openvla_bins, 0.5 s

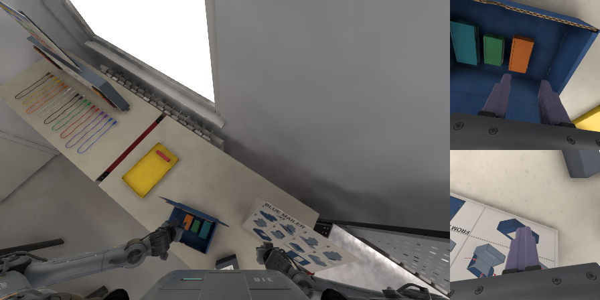R 177 458 692, 0 36 93, -100 0 0, 0. L -230 375 765, 8 14 99, -94 -31 12, 42. Base. Head 0 69. Camera 966, 0 -36 -93

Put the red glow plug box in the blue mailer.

128 128 128 128 128 128 1 39 107 131 128 110 82 115 128 128 128 128 128
